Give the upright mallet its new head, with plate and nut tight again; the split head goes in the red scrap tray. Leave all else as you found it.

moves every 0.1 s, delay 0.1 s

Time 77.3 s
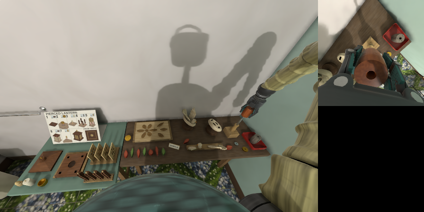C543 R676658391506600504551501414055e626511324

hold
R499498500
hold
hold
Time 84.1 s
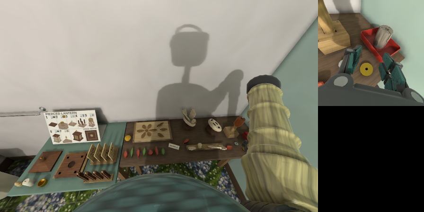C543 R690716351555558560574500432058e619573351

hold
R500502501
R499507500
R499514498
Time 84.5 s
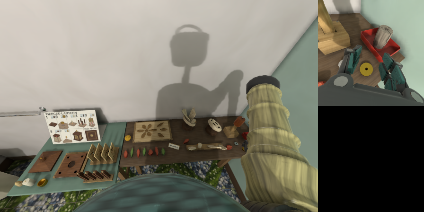C543 R690716352555558560574501432058e619574352

R500516498e503516499
R500515500e503514499
R499513500e501511499
R499510499
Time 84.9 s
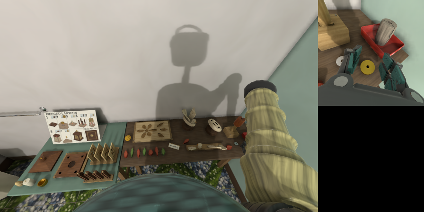C543 R690723352555558560574501432058e620581352

hold
hold
hold
hold
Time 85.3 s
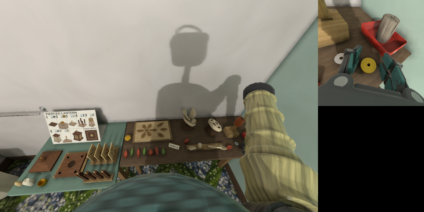C543 R690725351555558560574501432058e620583352

hold
R499501500
R499502500500500500472
hold
hold
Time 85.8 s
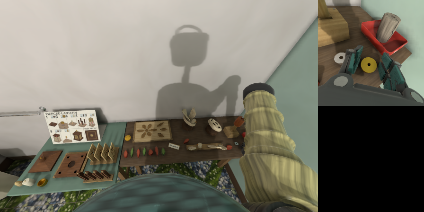C543 R690725351555558560574501432045e620583352

hold
R500498500
R500489500
R498478501499500500500e498477501
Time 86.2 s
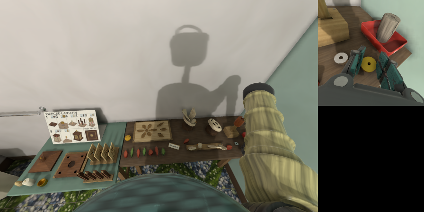C543 R690725351555558560574501432040e620583352

R492467506495499501500e490461504
R486461511490499502500e476449509
R480460518486499504500e466443510
R476460523484500504500e457442510
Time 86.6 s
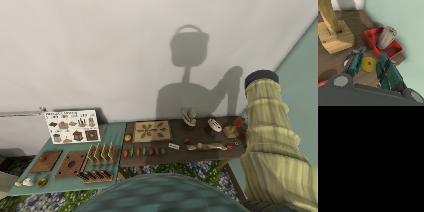C543 R686711355553565555575496433040e615568354

R474461525485499504500e446451512
R475462526487498504500e452454506
R477461527491496504500e471452495
R479459526496493504500e488450486
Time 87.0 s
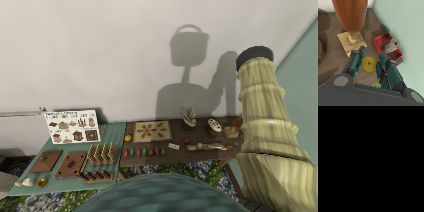C543 R676695366547578541577487437040e596546357

R484457524503490502500e501453481
R490458521508488501500e512460478
R494462516512488500500e517471480
R498466511515488499500e519480483
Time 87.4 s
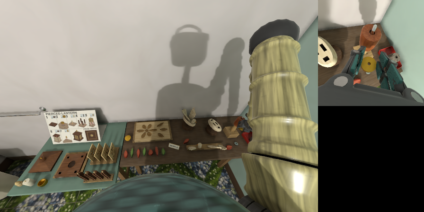C543 R670677375538577552585493448040e594526350

R502469507516489498500e519488486
R503472504515490497500e510496493
R503473503512492497500e498500501
R501477502509494498500e498498500
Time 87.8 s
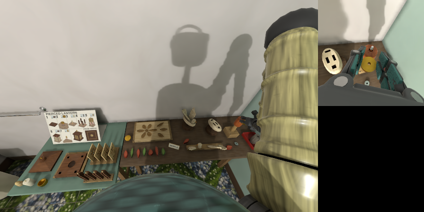C543 R670664378531562572592499461040e600520345

R500486501e501498498
R500495499e501500499
hold
R500499500500499500500
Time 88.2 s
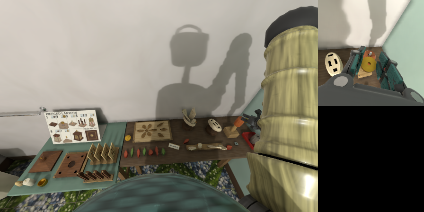C543 R671660378528558577594501465040e600519345

hold
R499499500
hold
hold
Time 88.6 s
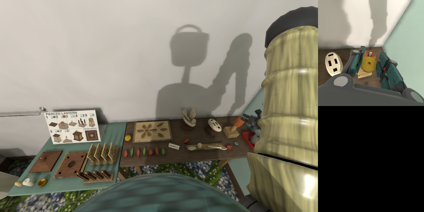C543 R671660379528558577594501466040e600519344

hold
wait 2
R503500508
R506500517
R507500521
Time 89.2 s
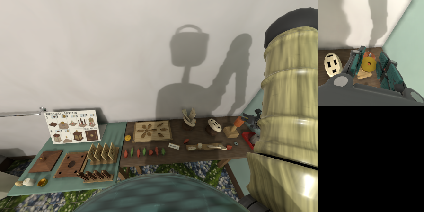C543 R672660381528558577594501466040e600520345

R507500521e501504502
R506502517e503504501
R504503513
R502503507
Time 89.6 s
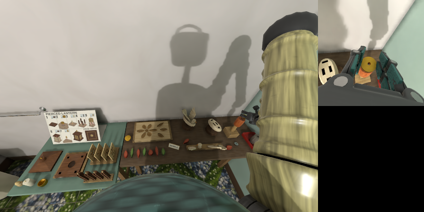C543 R675661389528558577594501466040e600522346

R500504502
R499505499
R499504499
R500502499
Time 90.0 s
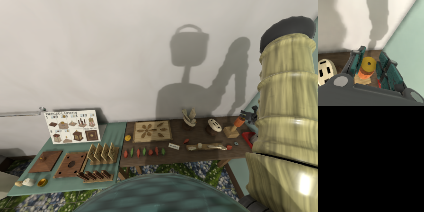C543 R676663391528558577594500466040e601524347

hold
hold
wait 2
R499502500
R499505500
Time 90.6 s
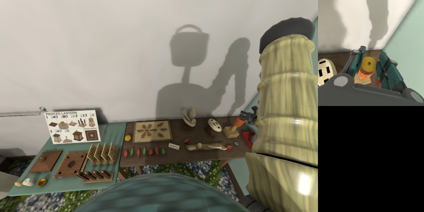C543 R676664391528558577594500466040e601525347

R499507500
R499507499
R499507499e504506501
R499506499e504505501
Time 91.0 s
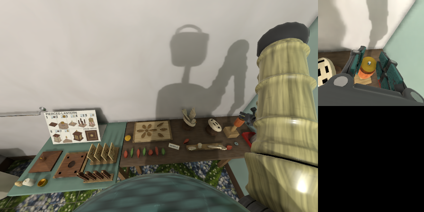C543 R676667391528558577594500466040e601528348

R499503499e502503501
hold
hold
hold
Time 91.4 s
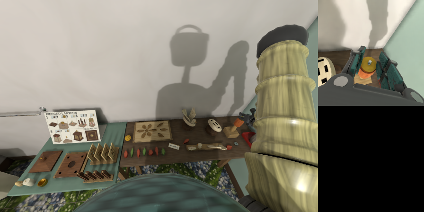C543 R676669391528558577594500466040e602529349

R500500500500500500516
hold
R499500500
hold
R498495495
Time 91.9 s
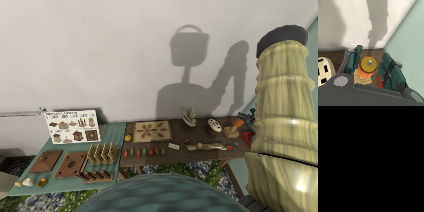C543 R676669391528558577594500466056e602529349

R495486488
R493481484
R493481485500501502500e498480490
R494486487500503505500e506479486
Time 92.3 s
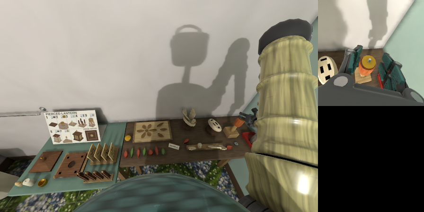C543 R674664386528558577594500466056e600525347

R494491488501505509500
R493496489502506513500
R492500489504506516500
R492503489505506517500
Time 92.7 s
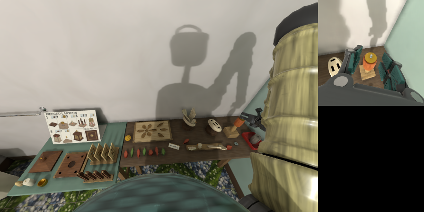C543 R671660381526560576590513459056e605517340

R493506488505506516500e536495475
R493510489504506516490e536498475
R494513489502507517500e534502477
R496516489500507517500e531504479
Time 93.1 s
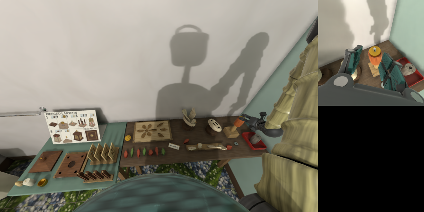C543 R668663376519560578580537453055e620514330

R497517490499507516500e529506480
R498520490497508515500e527507482
R500521491494508515500e523507485
R501522491492509514500e519507487
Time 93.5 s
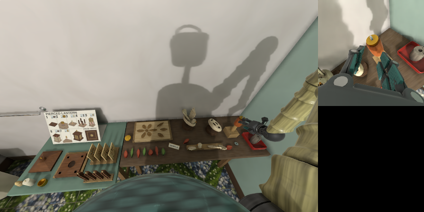C543 R667671372513565575562554443046e633516322

R503522492491509513500e518508488
R503523492490509512500e516508490
R504523493489509511500e516509490
R504524493487509510500e517510488
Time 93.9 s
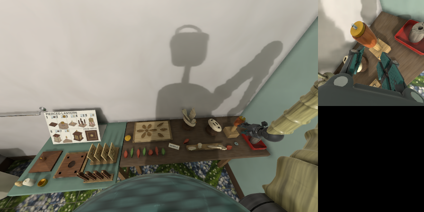C543 R668682368508576565542556429046e641520317

R505523494486509508500e518511487
R505523494486509507500e520514486
R505522495486509507500
R506523496486510506500
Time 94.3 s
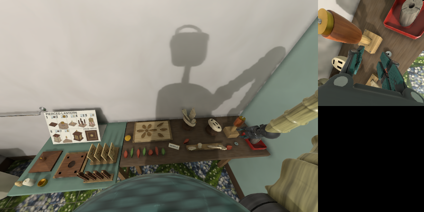C543 R670692366505588548524545414046e649526311

R507523496486510505500
R507524496485510504500
R506524496485510504500
R505525496485510503500
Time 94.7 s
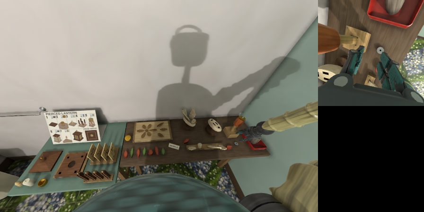C543 R673703364504596527507527404046e660537303

R505526496486510503500
R503525498488509503500
R501522498491508502500
R499515498494506501500
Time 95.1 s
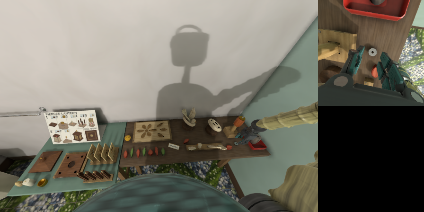C543 R675715362501600506492506401046e663550303

R498505499
hold
hold
hold
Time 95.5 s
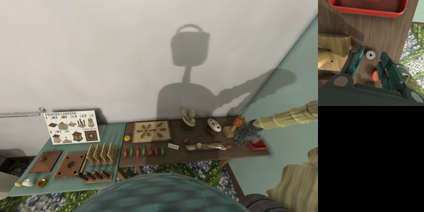C543 R674719362500600500486500401046e660554306

hold
hold
R495498500
R495498500
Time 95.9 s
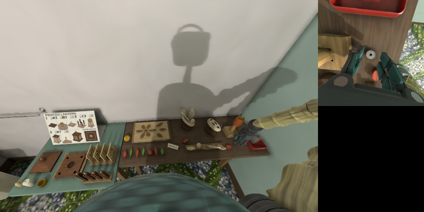C543 R672719362500600501486501401046e658552307

R496499500
hold
hold
hold
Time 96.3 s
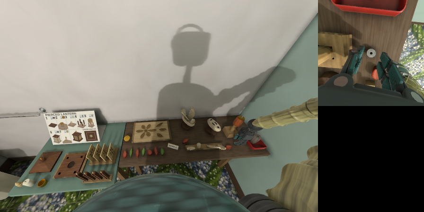C543 R671718362500600501487501401046e658552308

R499510500500500500497
R498519500
R499521500
R500518500
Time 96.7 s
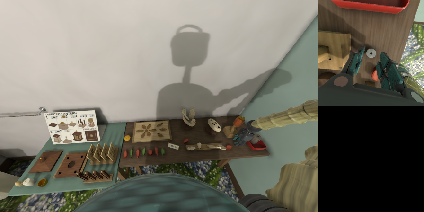C543 R673722362500600500487500401043e660556309

R501515499
R502512499
R501507500
R501503500
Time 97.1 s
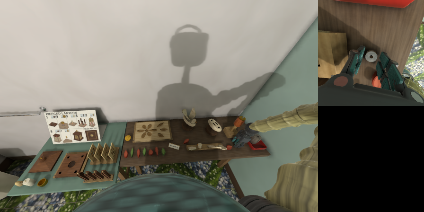C543 R675728362500600500487500401043e663563310

hold
hold
hold
hold
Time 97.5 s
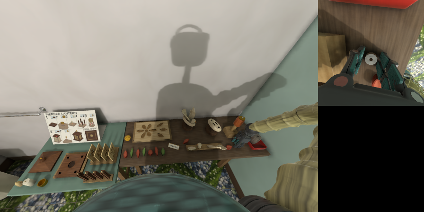C543 R674730362500600500486500401043e661563310

hold
R498498499
hold
hold
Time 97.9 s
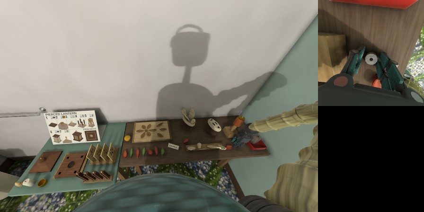C543 R673729362500600501487501401043e660562311

hold
R498499500500500500474
hold
R499500499
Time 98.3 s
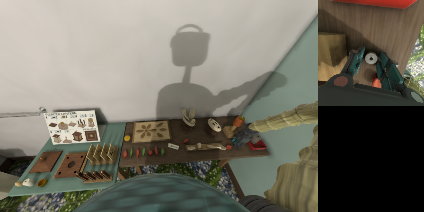C543 R673729362500600501487501401038e660562311

hold
R500499499
R500489499
R500476500
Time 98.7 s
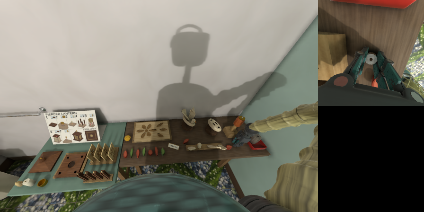C543 R674728362500600501487501401026e661562310

R498463501500499500500
R498454501
R496448503499498500500
R494445505499497500500
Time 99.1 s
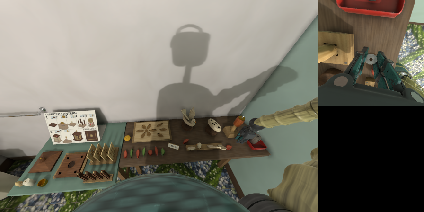C543 R673712362500600501488501401026e661550306

R492445508499497499500
R490446510499497499500
R488446514499497500500
R486448517499496500500e499479483
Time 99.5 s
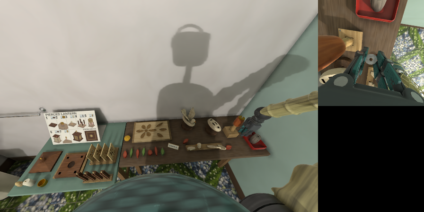C543 R669688366500600501492501400026e656531300

R486450522499495500500e499484487
R486454527500493500500
R489461534500491500500
R494469538500490500500
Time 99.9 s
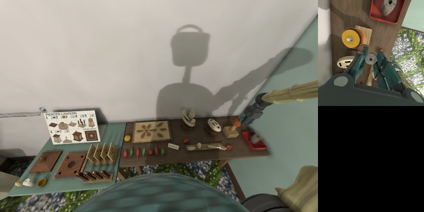C543 R665668377500600501501501400026e654520296

R501481533500490500500
R508494522500491500500
R508501511
R504502503501498501500
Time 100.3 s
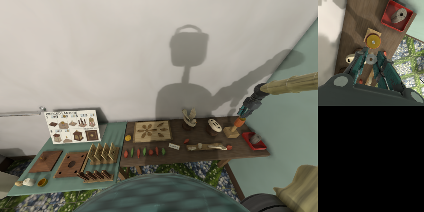C543 R668660389501600500515500401026e657523298

hold
hold
hold
hold
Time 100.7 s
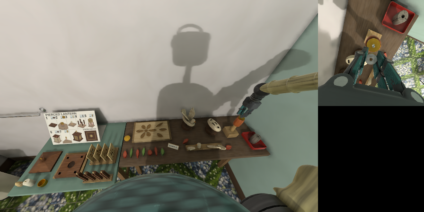C543 R665662389499600501516501401026e652524298

R493497499
R492497499
hold
hold
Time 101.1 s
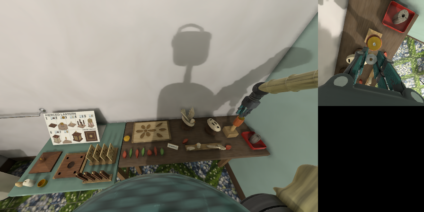C543 R662661389500600501516501401026e649521298

hold
R499500500
hold
R506502500
